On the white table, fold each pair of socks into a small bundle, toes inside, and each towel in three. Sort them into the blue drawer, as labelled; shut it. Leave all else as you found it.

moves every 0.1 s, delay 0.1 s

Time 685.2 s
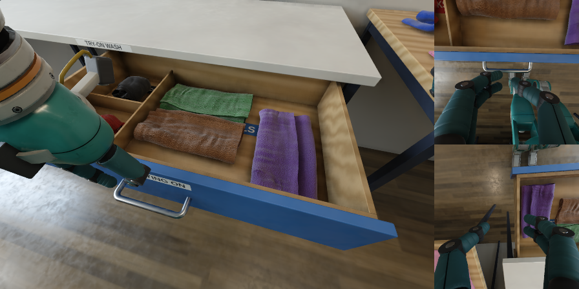C551 R575527289500600500404500529058t500462646i512537647m488537647e623455234 L470556278503599512596500471014t500516645i512485646m488485646e410464304 E517552

L499516499501499500500
L500515500
L500514500501500499500
L500512500502501499500
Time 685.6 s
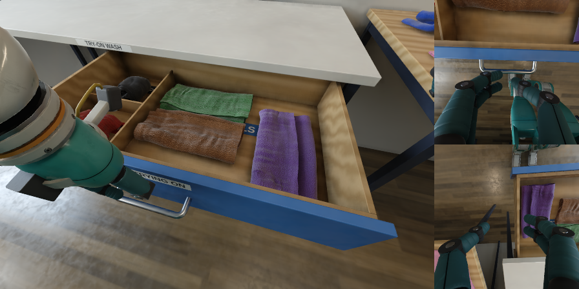C551 R575527289500600500404500529058t500462646i512537647m488537647e623455235 L469563278503599513596501472014t500516645i512485646m488485646e410470303 E517552

L500511501
L500510501501500500500
L500506500
L500502501
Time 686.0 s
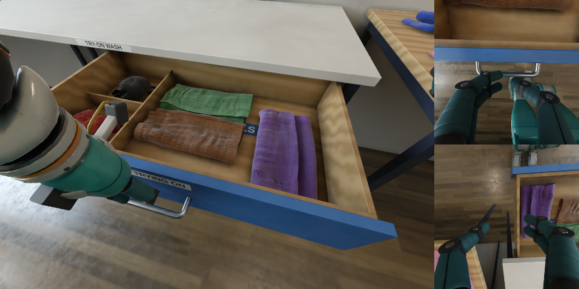C551 R575527289500600500404500529058t500462646i512537647m488537647e623455235 L469568278504599515596501471014t500516645i512485646m488485646e410474303 E517552

hold
L500500500
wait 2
L500499499
hold
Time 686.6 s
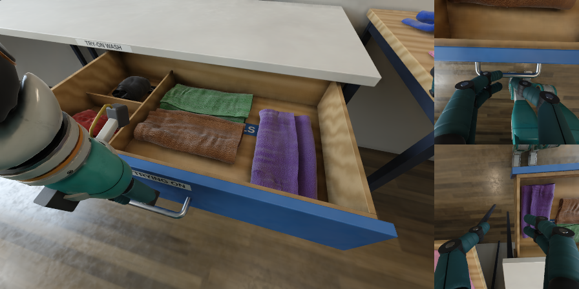C551 R575527289500600500404500529058t500462646i512537647m488537647e623455235 L469568278504599515596501471014t500516645i512485646m488485646e410474303 E517552

hold
hold
L501501504
L503503508501500499500
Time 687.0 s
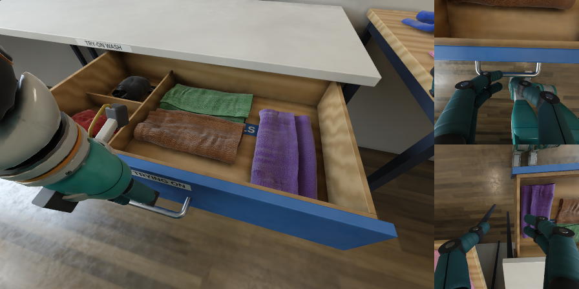C551 R575527289500600500404500529058t500462646i512537647m488537647e623455235 L470568278504599515596500471014t500516645i512485646m488485646e410474303 E517552

L503504509e502498501
L503503509501500499500
L503502510
L503502510501499500500
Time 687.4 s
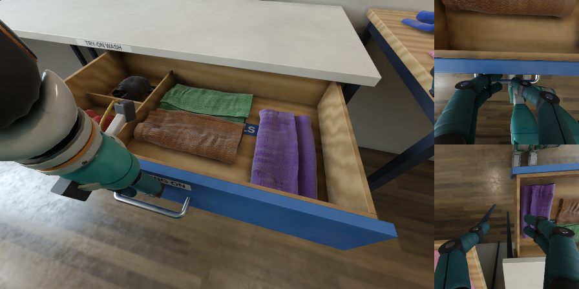C551 R575527289500600500404500529058t500462646i512537647m488537647e623455235 L471569282505599516596500471014t500516645i512486646m488485646e411473303 E517552

L504501513
L506501517502500499500
L506501520
L506501520
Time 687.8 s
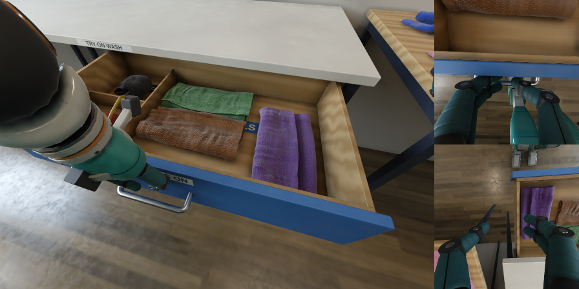C551 R575527289500600500404500529058t500462646i512537647m488537647e623455235 L472569286505599516596500472014t500516645i512486646m488485646e411472304 E517552

L506501520i500499501
L507501521502501499500i500498502
L507501522
L507502523e506494503
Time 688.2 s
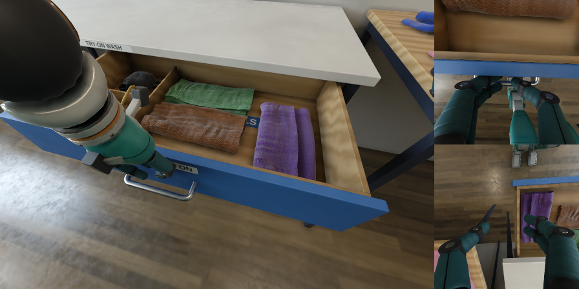C551 R575527289500600500404500529058t500462646i512537647m488537647e623455235 L474569292505598517596500472014t500516645i512485646m488485646e412471304 E517552

L507502523502501500500
L507501524
L507500524502500499500
L507501525503500499500
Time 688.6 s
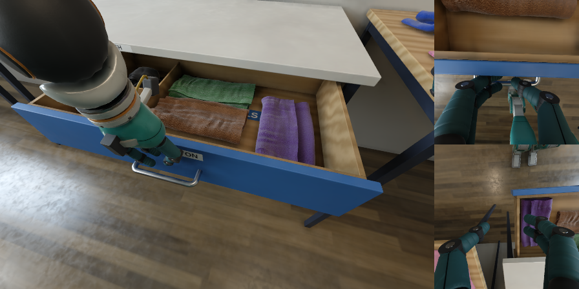C551 R575527289500600500404500529058t500462646i512537647m488537647e623455235 L476570299505598518596500472014t500516645i512485647m488485646e414469305 E517552

L508501526i500498501
L508500526502501499500
L508500527502501499500
L508501527
